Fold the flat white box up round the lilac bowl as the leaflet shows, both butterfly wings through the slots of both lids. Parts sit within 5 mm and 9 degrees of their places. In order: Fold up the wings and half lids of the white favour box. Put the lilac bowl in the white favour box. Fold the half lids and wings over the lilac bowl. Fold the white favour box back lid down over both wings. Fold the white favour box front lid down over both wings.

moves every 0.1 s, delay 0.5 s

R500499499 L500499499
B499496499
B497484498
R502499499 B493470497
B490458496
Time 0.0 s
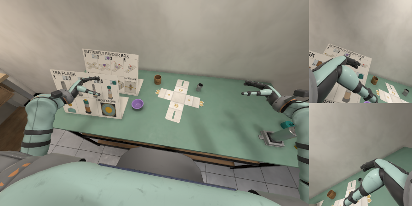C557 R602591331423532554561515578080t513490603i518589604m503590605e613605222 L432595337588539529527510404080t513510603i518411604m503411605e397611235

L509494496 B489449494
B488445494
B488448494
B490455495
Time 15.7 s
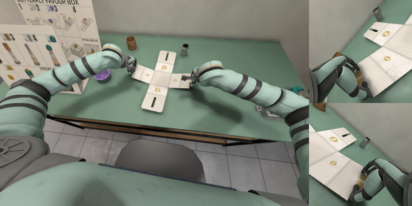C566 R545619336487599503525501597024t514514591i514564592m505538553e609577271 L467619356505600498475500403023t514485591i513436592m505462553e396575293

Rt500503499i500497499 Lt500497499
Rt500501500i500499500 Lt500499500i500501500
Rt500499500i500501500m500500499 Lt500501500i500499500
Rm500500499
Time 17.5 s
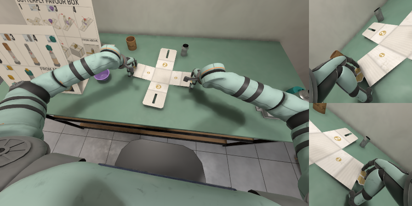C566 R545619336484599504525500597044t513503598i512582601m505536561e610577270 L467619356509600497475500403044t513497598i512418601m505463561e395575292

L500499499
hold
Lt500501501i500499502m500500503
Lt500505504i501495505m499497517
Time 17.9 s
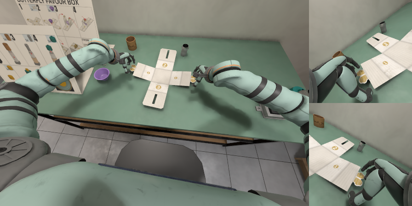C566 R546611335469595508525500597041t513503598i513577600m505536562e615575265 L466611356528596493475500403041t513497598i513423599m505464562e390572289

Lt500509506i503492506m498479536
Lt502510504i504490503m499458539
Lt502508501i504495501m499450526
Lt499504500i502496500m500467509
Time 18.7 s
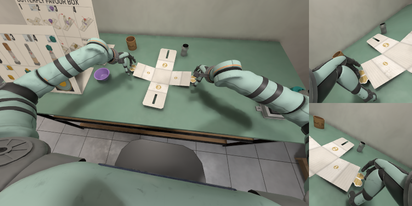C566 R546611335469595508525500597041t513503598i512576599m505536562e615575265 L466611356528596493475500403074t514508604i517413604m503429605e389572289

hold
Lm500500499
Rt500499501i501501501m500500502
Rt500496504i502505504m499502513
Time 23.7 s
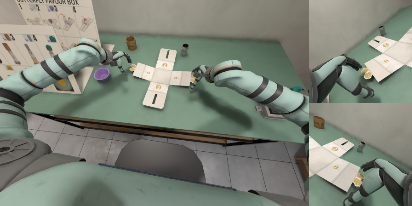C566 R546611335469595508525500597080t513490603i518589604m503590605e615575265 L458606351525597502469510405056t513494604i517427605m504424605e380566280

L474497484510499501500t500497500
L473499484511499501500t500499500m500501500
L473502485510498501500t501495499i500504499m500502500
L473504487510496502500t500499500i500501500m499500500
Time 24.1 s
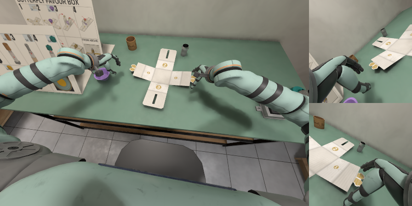C566 R546611335469595508525500597080t513490603i518589604m503590605e615575265 L447603346524596515468523408034t513484604i517438605m504436605e373560269

L474507488510495502500t500494499i500504499m500502499
L475510489508494502500t500500501i500498500m500500501
L482512493505493502500t500501500m500500501
L490511496503493502500m500500501
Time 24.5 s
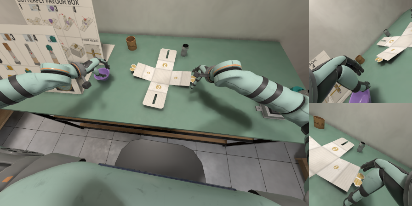C566 R546611335469595508525500597080t513490603i518589604m503590605e615575265 L434602340523592532468539413028t513482604i517441605m504441605e367555251

R501499500 L496506498
hold
hold
L500498499
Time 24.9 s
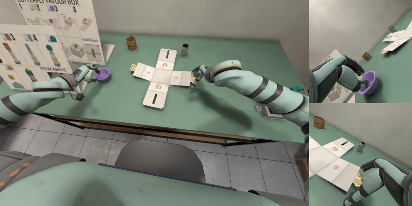C566 R546611335469595508525500597080t513490603i518589604m503590605e615575265 L424605336518588545472548417022t513478604i517444605m503442605e367563239

L500499500
L502505503
L503511506501499500500
L502512507
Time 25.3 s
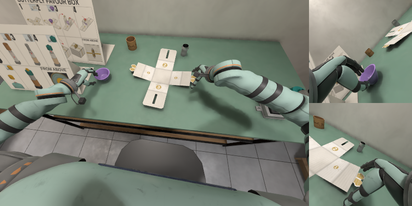C566 R546611335469595508525500597080t513490603i518589604m503590605e615575265 L421609335514587548477550416026t513480604i517441605m503442606e368570234

L502510506500499500500
L502508504
L503506503
L502505503
L501504503500499501500
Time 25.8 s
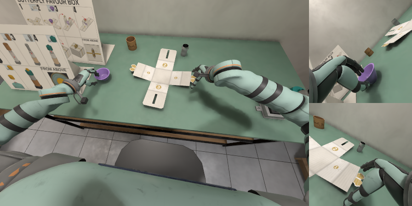C566 R546611335469595508525500597080t513490603i518589604m503590605e615575265 L421612337513587548477550417026t513480604i517441605m503442606e369573236

L501502501
hold
hold
hold
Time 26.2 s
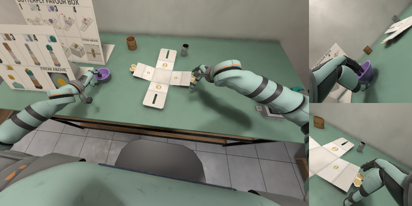C566 R546611335469595508525500597080t513490603i518589604m503590605e615575265 L422616340513587548478550416026t513480604i517441605m503442606e371578238

hold
L500498499
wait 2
Lt500498500i500501500m500504499
Lt500496500i500503500m500506499
L500498499m500506500
Lt500496500i500503500m500505500
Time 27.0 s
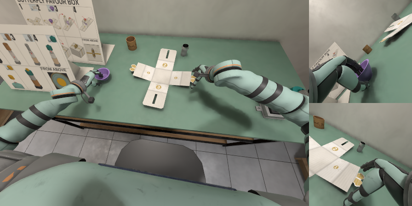C566 R546611335469595508525500597080t513490603i518589604m503590605e615575265 L422618341512587548478550416026t513480604i517441605m503442606e372580238

Lt500497500i500503500m500505500
Lt500497501i500503501m500505500
Lt500497500i500503500m500505500
Lt500496500i500504500m500505500
Lt500495500i500505500m500505500
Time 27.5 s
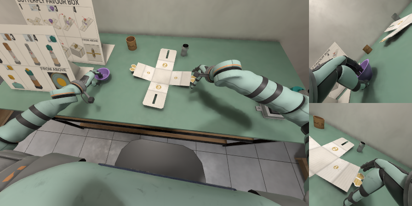C566 R546611335469595508525500597080t513490603i518589604m503590605e615575265 L422618341512587548478550416018t513477604i517444605m503448605e372580238

Lm500505500
Lt500496500i500505500
Lt500495500i500506500
Lt500495500m500501500
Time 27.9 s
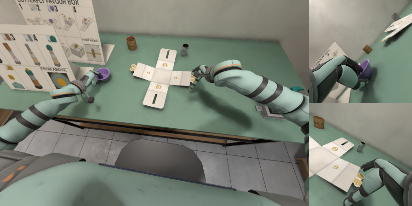C566 R546611335469595508525500597080t513490603i518589604m503590605e615575265 L422618341512587548478550416011t513474605i517447605m503453605e372580238

Lt500499500i500505500
Lt500495498i500503498m500503498
Lt500490496i500506497m501505497
Lt501485494i500507496m501506497
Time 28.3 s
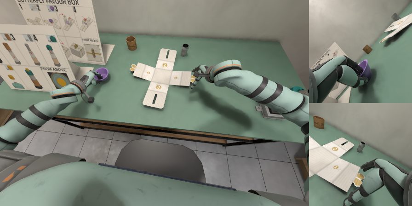C566 R546611335469595508525500597080t513490603i518589604m503590605e615575265 L422618341512587548478550416001t513469605i517453606m503458606e372580238

Li500506497
L501496499i499507497m500506497
L502487500500501500500m500507497
L507477502500503500500
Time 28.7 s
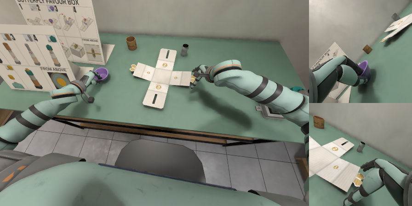C566 R546611335469595508525500597080t513490603i518589604m503590605e615575265 L422618341512587548478550416000t513468605i517456605m503458605e372580238

L524473505500506500500
L541474507500509499500
L551480506501510499500
L555487503501509500500
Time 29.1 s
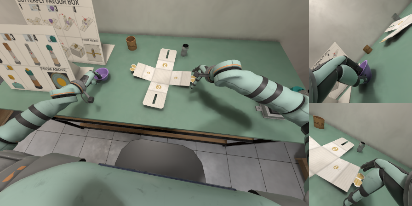C566 R546611335469595508525500597080t513490603i518589604m503590605e615575265 L422617341512587548478550416000t514466604i518456605m504458605e372580238

L556492501500509500500
L557494500500509500500e522518538
L557496500500509500500
L558499500500509499500
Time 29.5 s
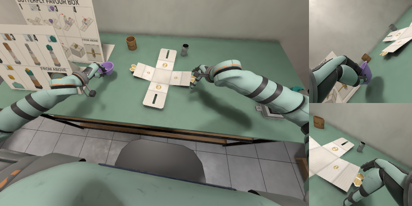C566 R546611335469595508525500597080t513490603i518589604m503590605e615575265 L435606343517587547470550419000t514466604i517456605m504459606e370574247

L558501499500509499500
L557503499500509500500
L557506499500509500500
L554509498500510499500
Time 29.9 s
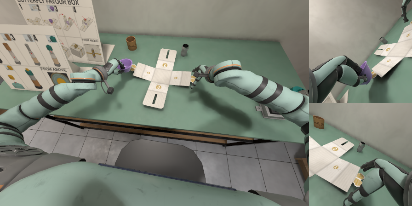C566 R546611335469595508525500597080t513490603i518589604m503590605e615575265 L463604345523587544458550424000t514466604i517456605m504459606e381584267

L542512498500510499500
L527512498500508499500
L512508498
L503502499500502500500
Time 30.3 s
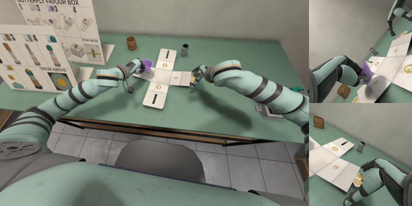C566 R546612335469595508525500597080t513490603i518589604m503590605e615575265 L488606345529587541449550430000t514466604i517456605m504459606e397594280

L500499499500501500500
hold
hold
hold
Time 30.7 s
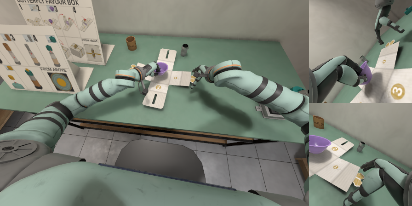C566 R546612335469595508525500597080t513490603i518589604m503590605e615575265 L501611344534586537442550436000t514466604i517456605m504459606e405597284

L501503499
L502508498
L502508497e502503499
L502506498
L501504499
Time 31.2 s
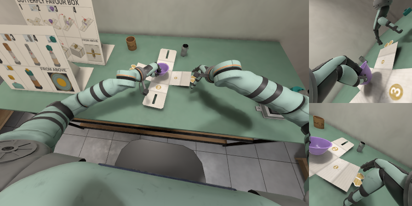C566 R546612335469595508525500597080t513490603i518589604m503590605e615575265 L502611344534586537441550437000t514466604i517456605m504459606e405596284

L501504498t500488496m500507496
L501503498
L501502499
L500501499
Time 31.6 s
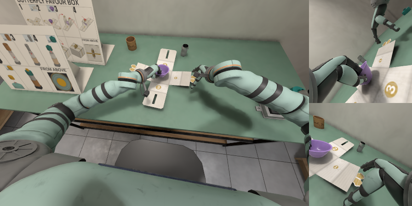C566 R546611335469595508525500597080t513490603i518589604m503590605e615575265 L502614344534586537441550437000t514466604i517456605m504459606e406598283

hold
hold
hold
hold
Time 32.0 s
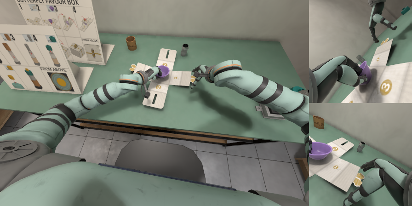C566 R546611335469595508525500597080t513490603i518589604m503590605e615575265 L503617344534586537441550437000t514467604i517456605m503459605e407599283

Lt499487495i500506498
hold
hold
Lt500493498i500503499m500503499
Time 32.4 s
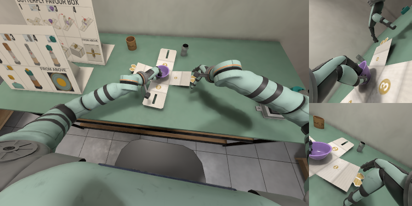C566 R546611335469595508525500597080t513490603i518589604m503590605e615575265 L503617343534586537441550437000t514467605i517456605m503459605e407599282

Lt501500500i500500499m500501500
Lt500501500i500499500m500499500
Lt500502500i500498500m500498500
Li500498500m500497499
L500499499t500503500i500497500m500497500
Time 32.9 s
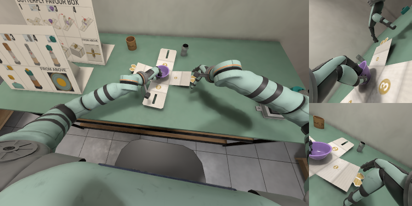C566 R546611335469595508525500597080t513490603i518589604m503590605e615575265 L503617343534586537441550437000t513467605i517455605m503459605e407599282

Lt499508500i500492500m500489500
Lt499512500i500487501m500487500
Lt499509500i500490500m500487500
hold
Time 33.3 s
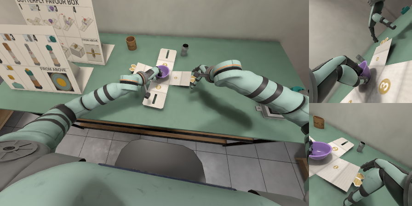C566 R546611335469595508525500597080t513490603i518589604m503590605e615575265 L503617343534586537441550437001t514469605i517454605m503457605e407599282

hold
hold
Li501500500
hold
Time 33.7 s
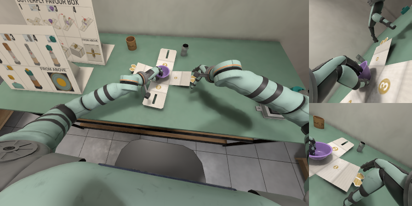C566 R546611335469595508525500597080t513490603i518589604m503590605e615575265 L503617343534586537441550437022t513478605i517443606m503445605e407599282

L498495498
L495489495
L494484493
L493481492
L495485493
L498493496
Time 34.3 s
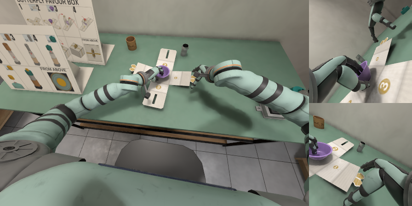C566 R546611335469595508525500597080t513490603i518589604m503590605e615575265 L503617343534586537441550437026t513480605i518441605m503441605e407599282

hold
hold
R500498501t500507501i500497501m500497500 L497493501497499500500t500502500i500498500m501498500
R501499502t500508501i500495501m500495500 L494487504494497500500t500508500i500492500m501492500
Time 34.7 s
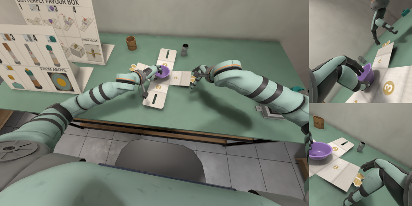C566 R546611335469595508525500597080t513490603i518589604m503590605e615575265 L500611341534586537441550437026t513480605i518441605m503441605e403597282

R501499503m500495500 L487485510492495499500t500513500i500487500m500487500
R502499504i500495500m500495500 L481486514490494499500t500517500i500483500m500483500
R501499505t500503500i500498500m500499500 L477488516489493500500t500517500i500484500m500484500
R501499504t500507501i500495501m500498500 L475491516488493500500
